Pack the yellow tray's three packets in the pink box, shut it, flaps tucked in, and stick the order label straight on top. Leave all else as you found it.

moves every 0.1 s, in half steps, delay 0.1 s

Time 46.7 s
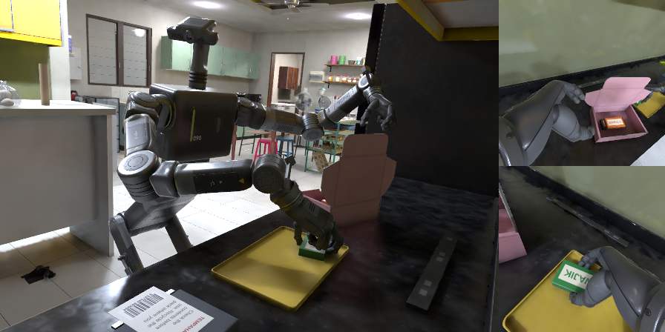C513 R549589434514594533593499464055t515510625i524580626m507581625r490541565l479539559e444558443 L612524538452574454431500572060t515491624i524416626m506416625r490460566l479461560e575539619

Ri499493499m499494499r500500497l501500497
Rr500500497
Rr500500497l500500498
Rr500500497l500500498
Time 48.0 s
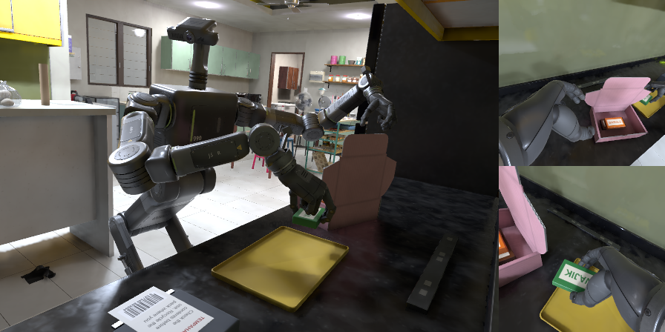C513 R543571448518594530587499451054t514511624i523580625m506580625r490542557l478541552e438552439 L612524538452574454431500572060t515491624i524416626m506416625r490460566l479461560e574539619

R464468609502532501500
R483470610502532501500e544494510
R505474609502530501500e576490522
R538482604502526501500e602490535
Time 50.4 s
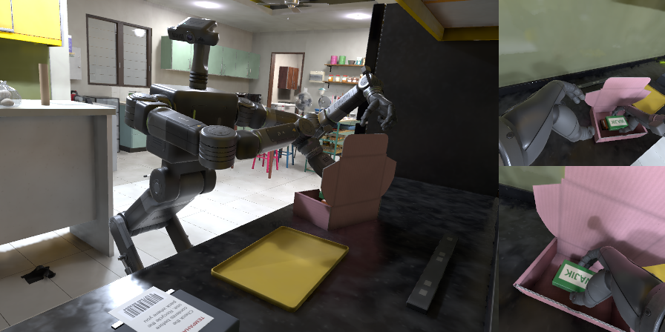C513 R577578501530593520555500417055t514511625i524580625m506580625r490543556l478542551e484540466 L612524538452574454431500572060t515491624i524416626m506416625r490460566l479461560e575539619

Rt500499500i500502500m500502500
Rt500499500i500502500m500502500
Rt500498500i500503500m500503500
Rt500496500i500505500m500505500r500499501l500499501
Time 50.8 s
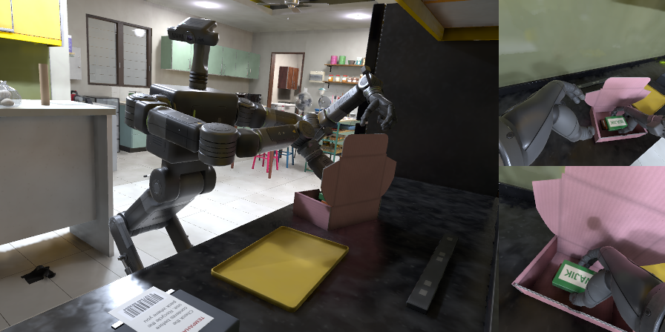C513 R577579501530593520555500417059t514509625i524582625m506582625r490543556l478542551e484539465 L612524538452574454431500572060t515491624i524416626m506416625r490460566l479461560e575539619

Rt501497500r500497503l500500503
R496472500t501499500r500498506l500499504 L485486480502500496500t500494500i500505500m501506500
R494428499l501497504 L465470444502502490500t500489500i500511500m501511500
R479396489501500498500t500506500i500494500m500494500r500500507l501498506 L448454414504504486500t500488500i500512500m500512500
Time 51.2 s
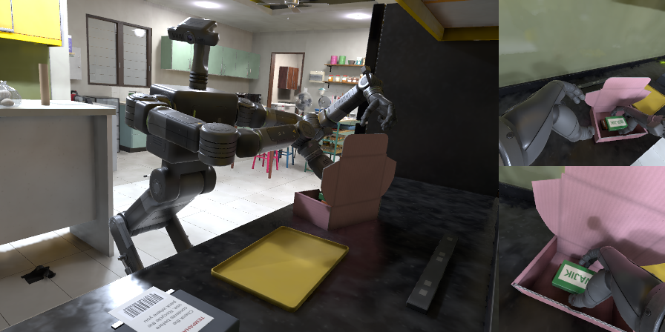C513 R577576501530593520555500417066t515506625i524587625m506587625r490540560l478541554e485537465 L611523536453575454431500572055t515488624i524418626m506419625r490460566l479461560e575538616

R453392473503500497500t500511500i500489500m500488500e475448463 L441450400504506485500t500493500i500507500m500504500
R429406457506498496500t500511500i500488500m500488500e451458442 L440452398505506483500t500491499i500505499m500505499r500500499l500500499
R415414450506498496500t500511500i500488500m500488500e437468434 L438456397505506483500t500501500i500503500m500502500r500500501l501500500
R411424449508498497500t500510500i500495500m500495500e432478436 L439460400503504482500t500499500i500501500m500502500
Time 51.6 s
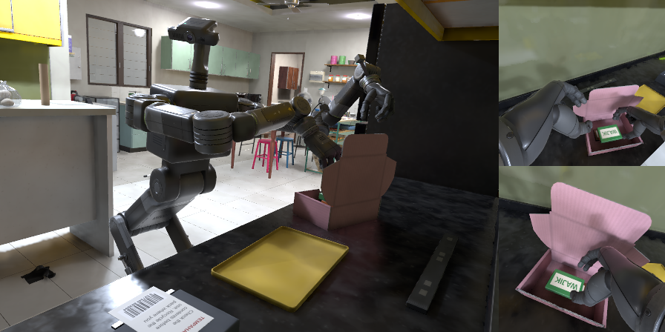C513 R568556496532592522556501417044t515516625i524575626m506575625r490540566l479539560e476528455 L600515517459581458434505575033t515476624i524429625m506428625r490460566l478461559e578533601

R411424449508498497500t500509500i500494500m500495500e427478438 L439464400503504484500t501487497i499508499m500507498r500500499l500500499
R416426442509496495500t500500499i500498500e422480443 L440468398503506484500t500499500i500501500m500502500r500500499l499500500
R420428433509496495500t500504499i500494499m500494499r500500498l500500499 L438472397505506483500t500494499i500504499m500504499l500500499
R431436418509496495500t500500499i500499500m500499500r500501500l500499500 L438478395505506483500t499506501i501497500m500498501r500500501l501500501
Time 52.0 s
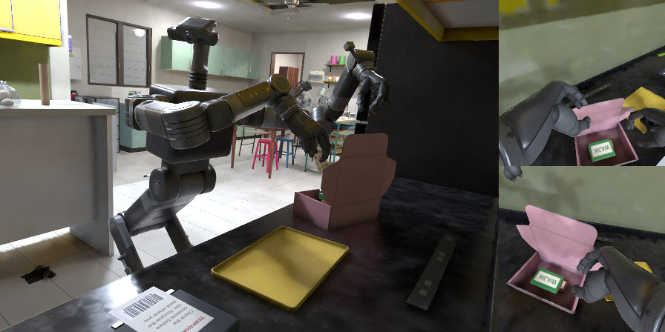C513 R551542485534590527557503418030t515524624i524569626m506569625r490540566l479539560e460525444 L589509498467586462438511578024t515472623i523433625m506432624r490460565l478461559e578527585

R449446402511498494500t500506499i500498499m500499499r500500499l500500499 L437482394503504482500
R474464389512498492500t500500501i500501500m500501500r500500501l500500501 L438488395503506482500t500504501i500497501e477464418
R501482381512496492500t500500501i500499500m500499500 L438490395503506482500
R524498380512496492500t500503500i500497500m500497500r500500499l501500499 L451492418504504486500
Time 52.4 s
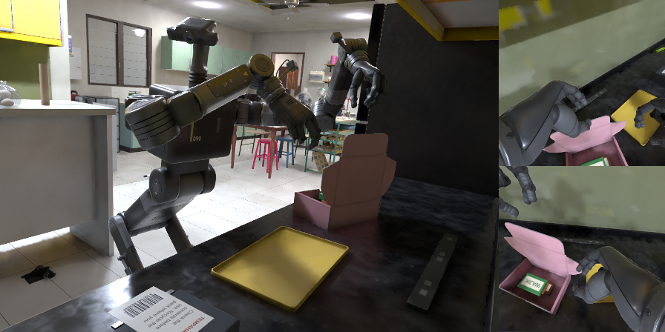C513 R543533466538586535559506419026t515527624i524567625m506568625r490540566l478539559e446526437 L577506477477591466442515580030t515476624i524431625m506431625r490460566l479461560e573519568

R541512385512496492500t500501500i500500501m500500501r500500501l501500500 L471496457501502492500
R550518395509498493500i500501500m500501500 L493498491
R556522406507498494500t500498500r500500501l500500501 L500498504
R545518430506500496500i500501500e525506508
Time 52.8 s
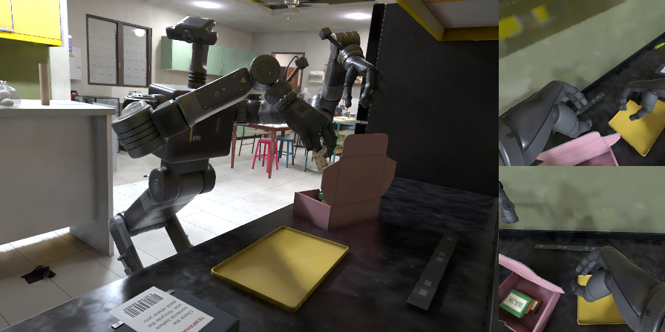C513 R551535444541581542562510422024t515527624i524567625m506567625r490540566l479539560e446531438 L572506468481593467444517581030t515476624i524430626m506431625r490460566l479461560e571518563

R529514458503500497500e519500506
R512504481
hold
hold
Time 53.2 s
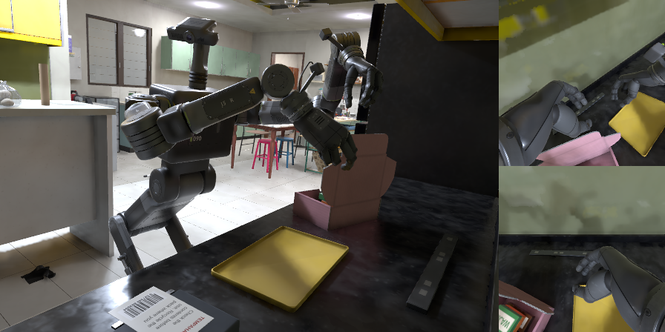C513 R556537435542579545562511422026t515526624i524567625m506568625r490540566l479539560e448531438 L572505469481592467444517581030t515476624i524430626m506431625r490460566l479461560e571518564

hold
hold
hold
hold
R500498504
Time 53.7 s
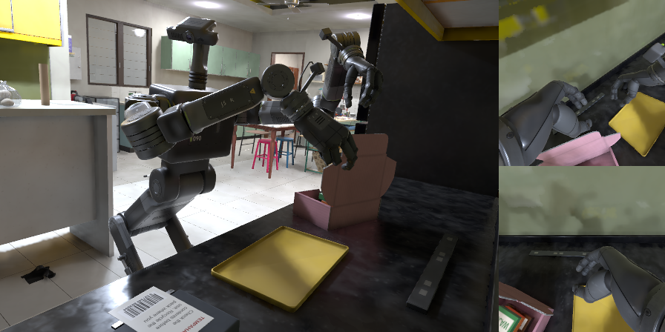C513 R556537435542579544562511422026t515526624i524567625m506568625r490540566l479539560e448531438 L572506469481592467444517581030t515476624i524430626m506431625r490460566l479461560e571518564

hold
R500498504
hold
hold
B499503497
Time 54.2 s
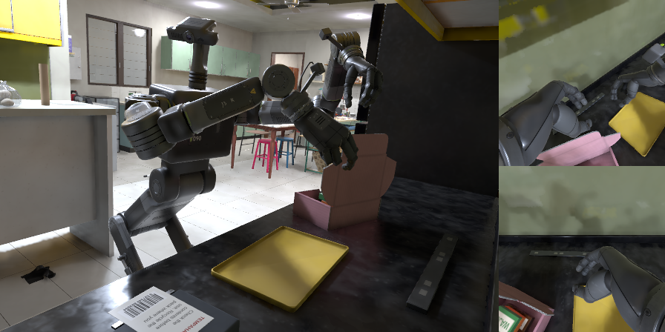C513 R556538436542579544562511422026t515526624i524567625m506568625r490540566l479539560e449531438 L572505469481592467444517581030t515476624i524430626m506431625r490460566l479461560e571518564

B494514490
B489528480
B484541470
R504492517498500499500 B481550464
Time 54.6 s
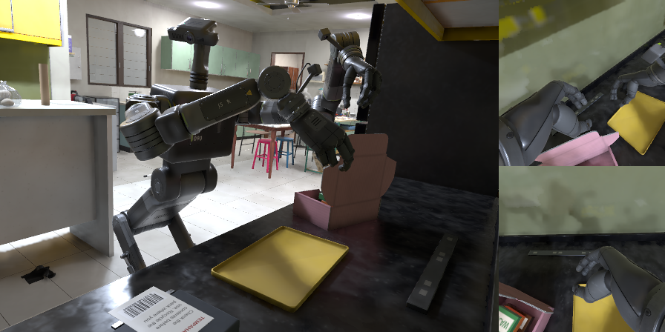C513 R553538438544579543559511420026t515526624i524567625m506568625r490540566l479539560e446531449 L570506470479593468448517584030t515476624i524430626m506431625r490460566l479461560e575518568

B479554462
B480553463
B482546467
B486536473
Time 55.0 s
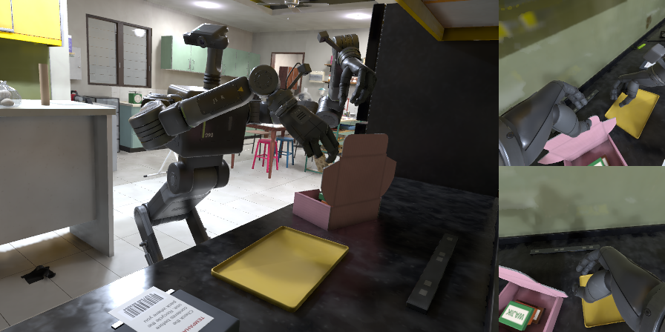C513 R550537452548579537549510414026t515526624i524567625m506568625r490540566l479539560e443531472 L570505482476592470457518589030t515476624i524430626m506431625r490460566l479461560e584518576

B492522483
hold
hold
hold
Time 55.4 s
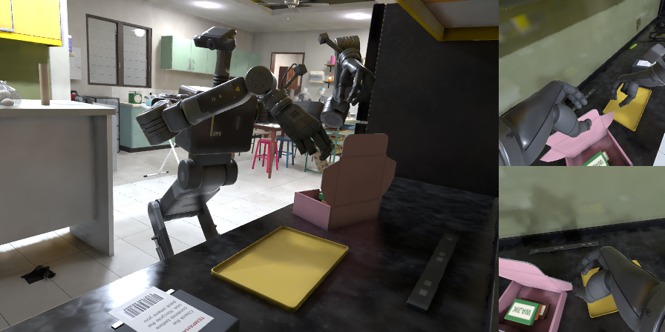C513 R548537455550579535546510412026t515526624i524567625m506568625r490540566l479539560e442531478 L570506485474592471461517590030t515476624i524430626m506431625r490460566l479461560e586518577

hold
hold
hold
R501496503
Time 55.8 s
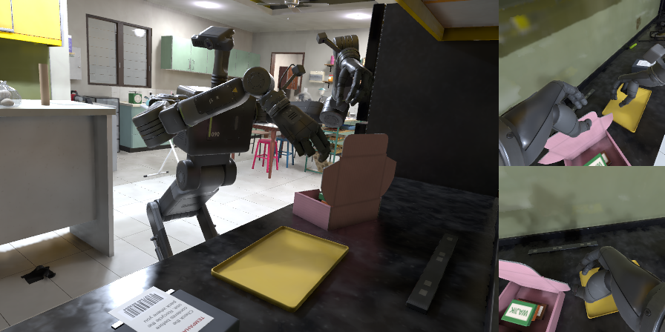C513 R548537455550579535546510412026t515526624i524567625m506568625r490540566l479539560e442531478 L569505484475592471461517590030t515476624i524430626m506431625r490460566l479461560e587518577

hold
hold
hold
hold
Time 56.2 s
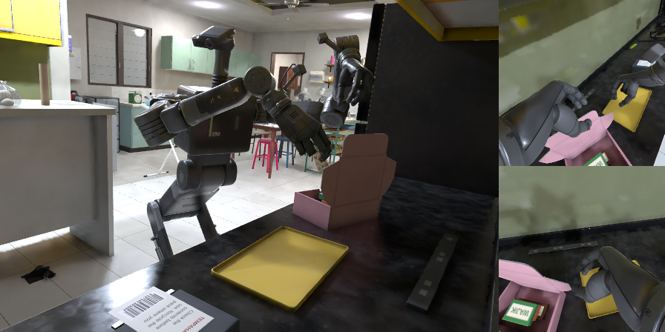C513 R548537454550579535546510412026t515526624i524567625m506568625r490540566l479539560e442531478 L569506484475592471461517590030t515476624i524430626m506431625r490460566l479461560e587518577

R522494520 L513520484
R543492536 L528542464
R555496543 L536558457
R549500538 L533552464
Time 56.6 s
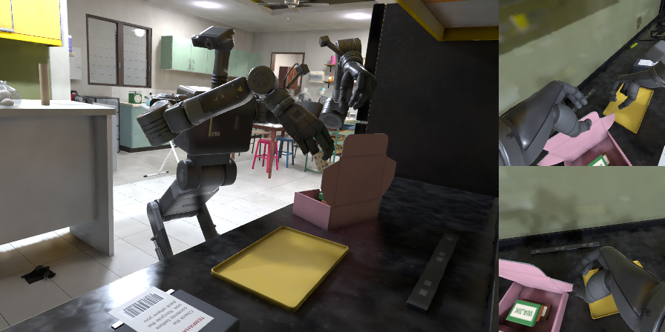C513 R553537458550579535546510412026t515526624i524567625m506568625r490540566l479539560e448530479 L573511479475592472461517591030t515476624i524430626m506431625r490460566l479461560e586521575

R533502529 L518536477
R517498521 L507520488
R507498509 L502506496
hold
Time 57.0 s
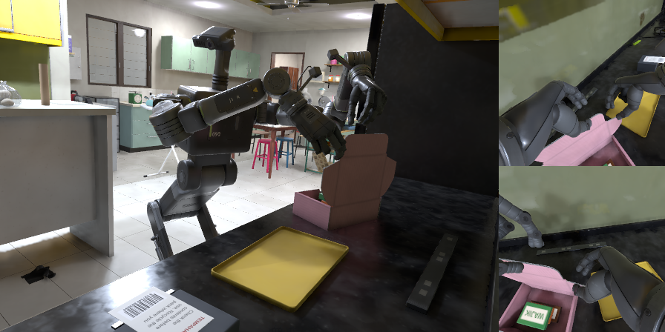C513 R559537463550579535546510412026t515526624i524567625m506568625r490540566l479539560e452530480 L576518475474592471461517591030t515476624i524430626m506431625r490460566l479461560e585524574

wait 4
L498496504
hold
hold
hold
R513522514500498500500t500502500i500497500m500498500 L489520491500498500500
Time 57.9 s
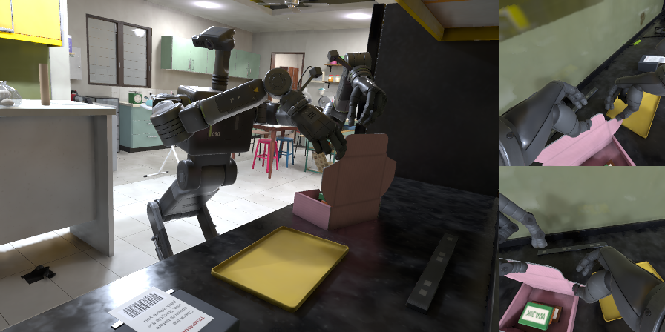C513 R560537463550579535546510412026t515526624i524567625m506568625r490540566l479539560e452530480 L577518475475592471461517590030t515476624i524430626m506431625r490460566l479461560e585524574

R528546527t500504500i500495500m500496500 L482544481
R536558533503498499500i500494500m500496500 L484558482
R528544525t500504500i500494500m500496500 L494550493
R517524516500500500500t500503500i500494500m500496500 L497530501
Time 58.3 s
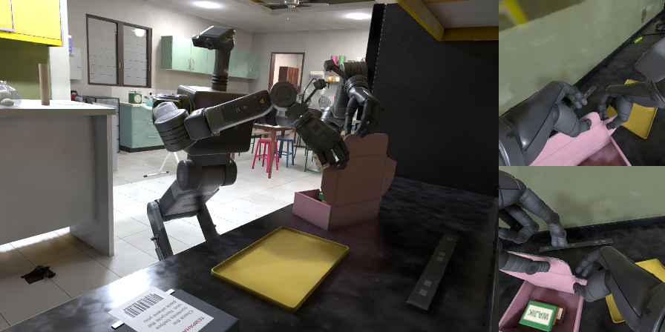C513 R566547468550579537547511412017t515530624i524561626m506563625r490540566l479539560e456535481 L574527471475592471460517590030t515476624i524430626m506431625r490460566l479461560e585530574

R505508509t500503500i500494500m500496500
Rt500503500i500494499m500495500
Rt500504500i500494499m500495500
Ri500495500m500495500
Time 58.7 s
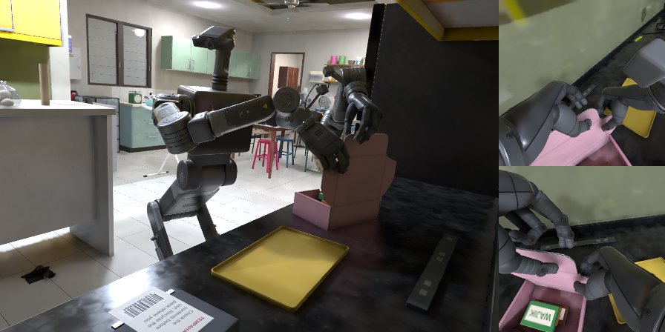C513 R566548469549579536547511412007t515534624i524554625m506558625r490540566l479539560e457536482 L574529472475592471460517590030t515476624i524430626m506431625r490460566l479461560e585531574

Rt500504500i500496500m500495500
Rt500504500m500495500
Rt500504500m500496500
R499498502t500506498i499497499m500498498r500500499l500500499
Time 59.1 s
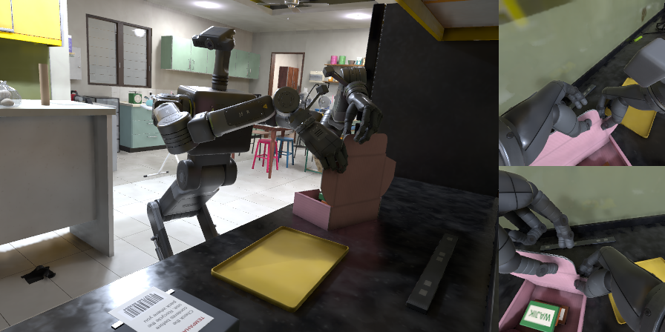C513 R566548468549579536547511412001t515536625i524551625m506553626r490540566l479539560e456536482 L574529472475592471460517590030t515476624i524430626m506431625r490460566l479461560e585531574

R504506495507500505500t502516494i497492497m499493496r500500497l500500498 L498500504
R508512491510500507500t503525488i496487494m499489492l501500497e519490506 L494500508
R506512492508500506500t503526488i496487494m499488493r500500497 L486500522498498499500
R501512498i496486494m499487493r500500497l501501497 L475502537497498497500
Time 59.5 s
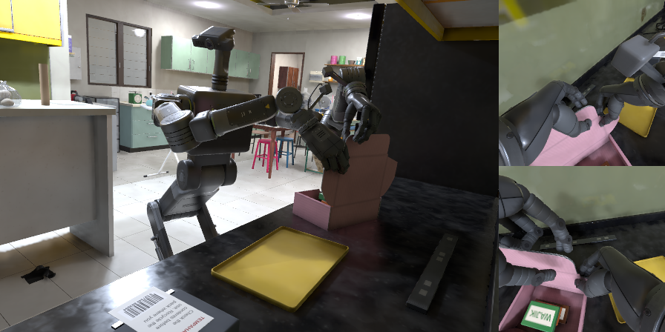C513 R567549467548578540547516413000t515539624i523550625m507552624r490540563l479539557e459534482 L573529473475592471460518590030t515476624i524430626m506431625r490460566l479461560e586532575

R497512501501500503500m498488494r500500497 L468510545493500495500e523524538
Rm497489495r500500497l500500498 L466520544493502495500
Rt503528488m497492496r500500497l500500498 L470532539493502495500i500503499
L475542533493500495500i500505499
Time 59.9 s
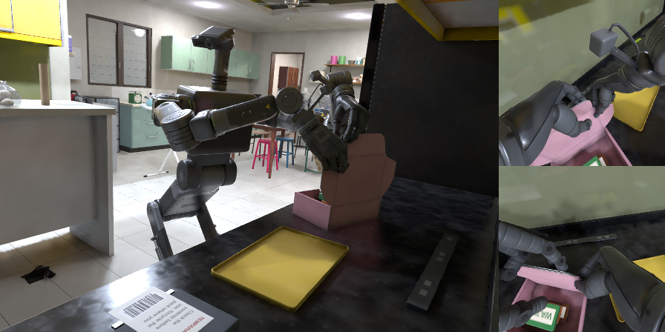C513 R567549468547578541547517413000t514535624i518547624m506549623r490540560l479540554e459534482 L568532481479591466460524589034t515476624i524427626m507428626r490460566l479461560e590537582

Rr500501497l500501498 L481552524495500496500i500506499
L486558518i499506499m500504500
R500508496 L492558509i499505499m499506499
Rt503529487r499501499l500501499 L497558501i500501500m499507500
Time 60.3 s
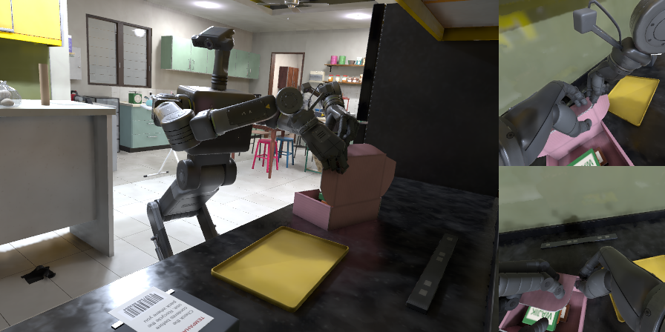C513 R567549468547578541547517413000t514536624i517547624m506550623r491541557l479541552e459534482 L565540485481591462461528588031t515476624i523433625m507426626r490460566l479461560e592544588

R500504496 L503550493i500498500m499508499
R499502497t502521492i502489495m499495497r500501499 L505530493i500497501m499507500
R497498503496500498500t501506499i501497499m500498499r501500500l500499500 L504478500504500502500
R493494506494500498500t500499501i499500500m500499500l500499501 L507428509505500504500m499499501
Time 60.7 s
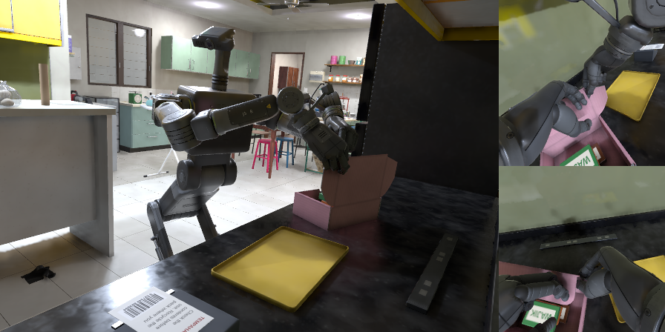C513 R568549467547578540547516413000t514536624i518549625m506551624r490542557l478541552e459534482 L566545484480591464461527588027t515476624i523431625m506436624r490460566l479461560e591546588

R492494508t500498500i499500499m500500499r500499501 L529404514506498507500m500497501
Rt500498499i499501499m500501499 L552416520504498511500m500496501e511446505
Rt500498499i499502499m500502499 L577448540501496518500m501496500
R497494501t501495500i500510501m500508501r500500502l501500502 L591478557498494521500
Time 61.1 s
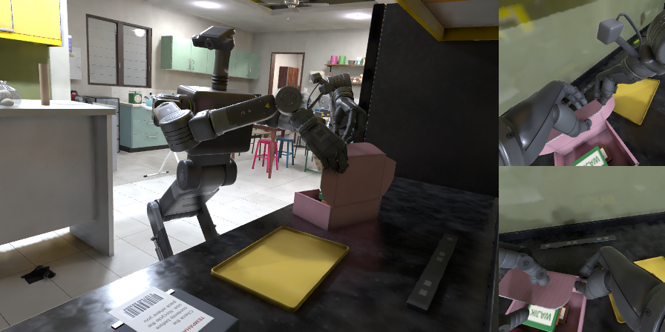C513 R567548468548579539547514413003t514533624i517550624m506552623r490541558l478540553e458534482 L575529488474590466458521588029t515476624i523430626m506432625r490460566l479461560e594537589

R491488496498502499500t501490500i501514501m500514502r500500504l501498503 L595498567496492524500
R483480488499504497500i503515501m501515502l501498503 L593500566494490524500
R467476479497508492500t500495500i504512501r499501504l501498503 L592502566494490524500
R455478474495512487500t500499500r499500504l500500502 L591504561495488522500
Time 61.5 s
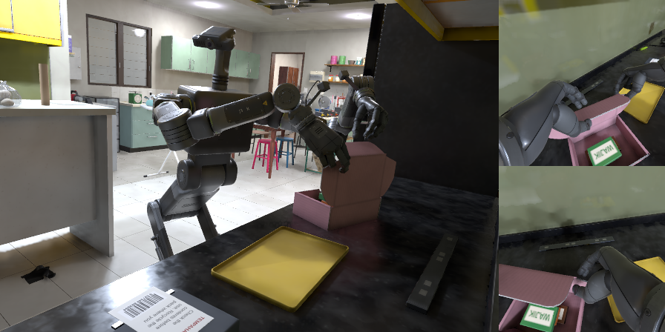C513 R564545466550578536545512411028t515524624i520566625m506568625r490541562l479538556e455533481 L593529501462584461450517585030t515476624i523431626m507431625r490460566l479461560e598541603

R445482470494518484500i503504500l500500502 L594512554496484524500
R444486467493520482500i503501500r500500502 L594522540496478524500
R444486467493520482500r500500502l500500502 L590536524499472523500
R449488472495518482500i501500500 L583540510499470522500
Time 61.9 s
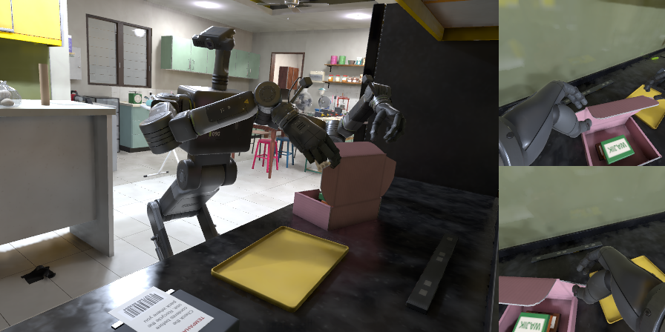C513 R554542459563573525534503406030t515524624i523569625m507569625r490541565l479538558e442537478 L612533508455576453436509577030t515476624i523431626m507431625r490460566l479461560e599544612

R468490484497512488500l500501501 L572540500500470520500e501508509
R485496494e484500497 L558536497500472515500
L538524499500480511500
L520512500
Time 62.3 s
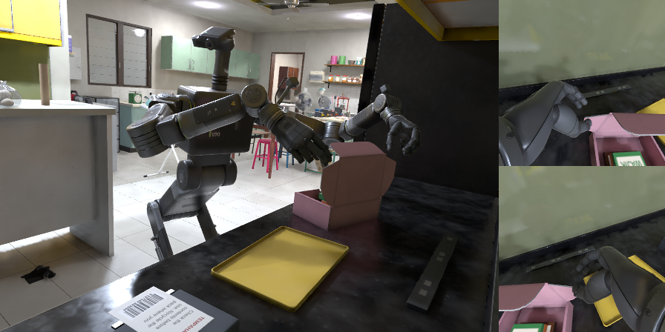C513 R551541457568570521529500404030t515524624i524569625m507569625r490541566l478539559e437538478 L624540508455571446423501564030t515476624i523431626m507431625r490460566l479461560e599545613

L504504500499496502500
L498500499
hold
hold
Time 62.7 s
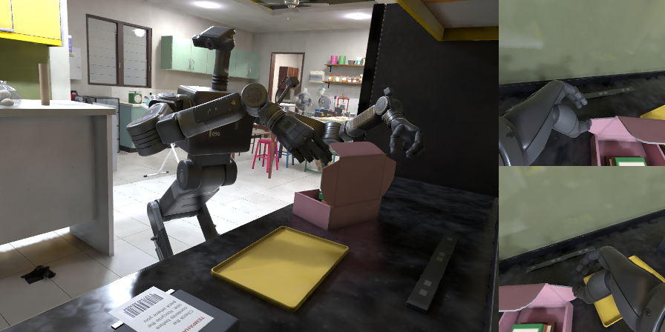C513 R551541457568570521529500404030t515524624i524569625m507569625r490541566l478539559e437538478 L625541507456570445422500563030t515476624i523431626m507431625r490460566l479461560e599546613

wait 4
R496498500 L496496500
hold
hold
hold
R495498507
R494502515499500502500t500502500i500498500m500497500 L496500498t500497500i500504500m500502500
R506518522t500504500i500496500m500495500 L480516491t500494500i500506500m500505500
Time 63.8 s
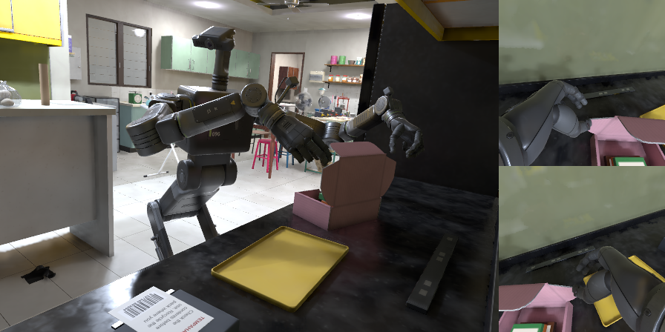C513 R550541457568570521529500404030t515524624i524569625m507569625r490541566l478539559e437538478 L625541507456570445422500563030t515476624i523431626m507431625r490460566l479461560e599546613

R524534526t500504500i500496500 L463534484503502499500i500506500
R536544527t500504500i500496500m500495500 L457544479t500495500i500506500m500505500
R534538523t500504500i500496500m500495500 L466538479t500496500i500506500m500505500
R519524517t500504500i500496500m500495500 L477524488t500496500i500506500m500505500
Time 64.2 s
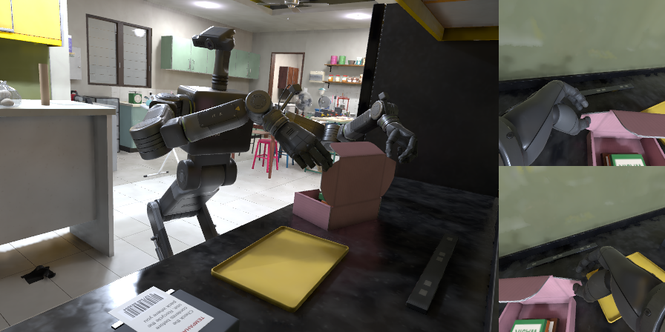C513 R555548462567571521529500404020t515529624i524564625m507563625r490541566l478539559e441542479 L619548504455571446423500563017t515469624i523438626m507436625r490460566l479461560e598550613

Rt500504500i500495500m500495500 L489508495t500496500i500506500m500505500
Rt500504500i500495500m500495500 Lt500495500i500506500m500505500
Rt500504500i500495500m500495500 L496496500t500495500i500507499m500505500
Rt500504500i500495500m500495500 Lt500495500m500505500
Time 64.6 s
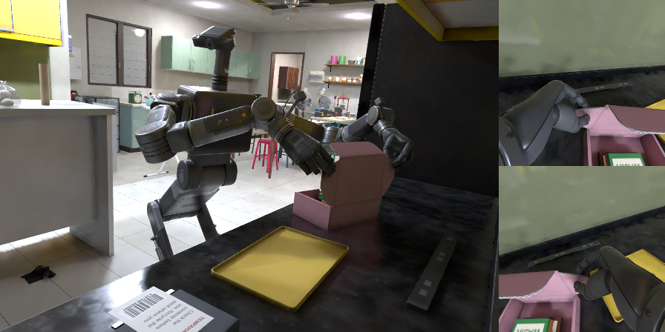C513 R557550463567571521529500404009t515534624i524558625m507557626r490541566l478539559e442543479 L617550503455571446423500563005t515464625i524445626m507442625r490460566l479461560e598551613

Rt500504500i500495500m500494500 Lt500495500m500505500
Rt500504500i500495500m500500499 Lt500494498i499502499m499502499r500500499l500500499
R497498501501504498500t500503499i500498499m499497498 L497498503497498501500t502485494i498507497m499506496r500500497l500500498
R495498507500516496500t501512496i499495498m499493496r500500498l501500498 L493498506495484502500t503476489i497511495m499511493l500500497
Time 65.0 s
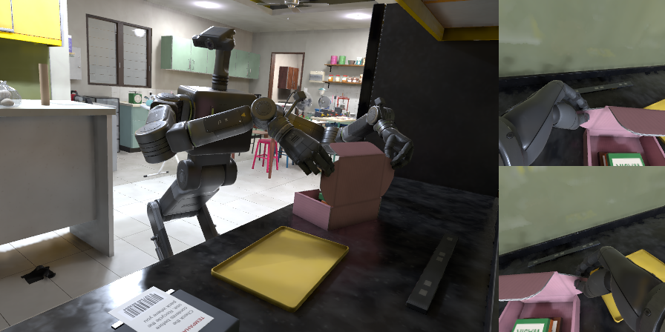C513 R557550463567571521529500404002t515537625i524553626m507555626r490541566l478539559e442543479 L617550503455571446423500563000t515462625i524448625m506445626r490460566l479461559e598551613

R493498512501530492500t502520492i498492496m498487494r500500497 L492498509494470504500t503476489i497512495r500500497
R490498518502540490500t503523490i497491496m499486493l501500497 L486498513491460505500i497512495m499512494r500500497l501499497
R492498518502542490500t503523490i497491496m499485493r500500497e523512508 L484498513491458505500r500500497
R493500521500542489500i498491496r500500497l501500498e531510509 L479498513491458505500i497512495r500500497l501499498
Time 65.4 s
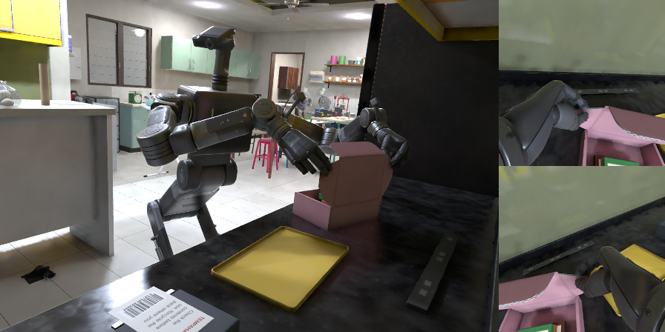C513 R556550465574567507509500400000t514539623i523551624m508554626r490541563l479539557e445546480 L616550504465567435412500547000t514460624i524449625m507445625r490460562l479460556e597554618

R495498526500542489500m496485492l500500498 L474498510490458502500t504477490m498513493r500500497l500500498
R500500530500540489500m497484491r500500497l500500498 L468500508490460502500
R505500533498540488500 L465500505490460502500t506478490r500499497l500500498
R510500537498540490500t507521491r500501497l500501498 L461500499490460502500
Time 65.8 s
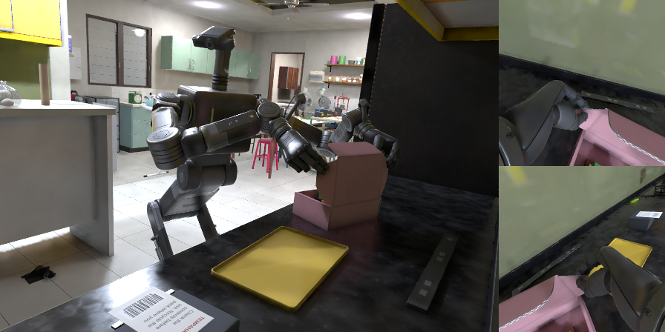C513 R556550468577562485481500402000t512540623i523550624m506554626r490540560l479539554e453548483 L613550506485563423402501520000t513459623i524450625m505444625r490460559l479460553e596558618

R516500539498540490500 L457500494488460502500
R524500536497534492500e575500534 L455500489490466502500i495514494r500499499l500499499
R524502534499526493500i497489495m501487493r500501498l500501498e565498532 L454500487491472501500i495516492m501510495
R512508538497516492500i497488494m501489494e540506524 L455508498489480500500
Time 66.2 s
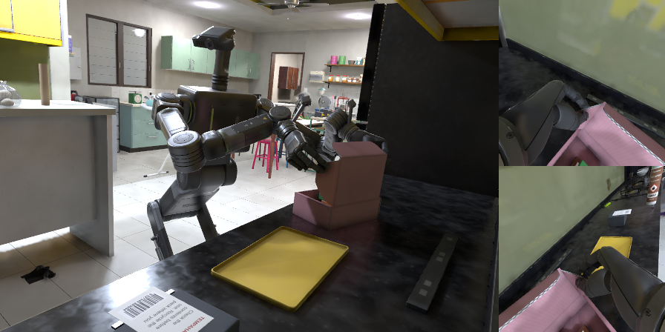C513 R558550474574557464457499410000t515539624i524553625m504551624r490541558l478540553e466549489 L607550506505557418400500494000t515460624i523446626m504448623r490459557l479459552e592563610

R497518542494506489500i496487494m502491495e513520514 L457518514484488497500i497519492m501507497r499499499l500499499
R485526544491500485500t503523490i496486494m502491496r500501499l500501499e493530506 L457526525479490498500t502477490i495517493
R482528542493496482500 L458532527477490497500i496519492r499499499
R481532540493494482500t499523490m497488494 L461538529476490496500
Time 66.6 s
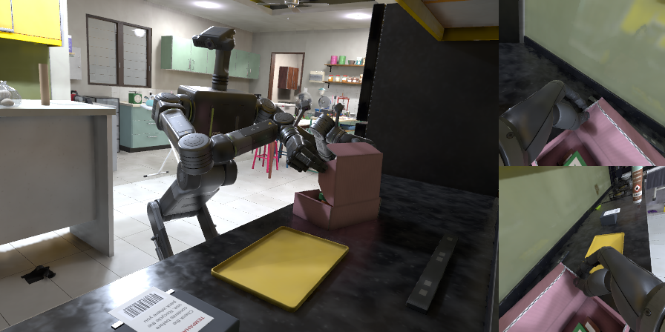C513 R557553480576549457451499413000t518538624i522553625m508552625r490542556l478542551e466554490 L602553510516546413402501483000t517460624i520446626m507447624r490458556l478458551e589570613

R482538536493490482500t499518493i499490496m498491496e470552509 L467542527476492496500e477540543
R484542532490486483500t500506498i500497499m499496498e460564511 L472546525477496497500
R484544526492482483500t501500500i500501500m499500500e451568514 L477548523482498497500
R487542520495480487500t501499500i499502500m499501499e448566515 L481546518484500497500t501477490i503517493r500499500
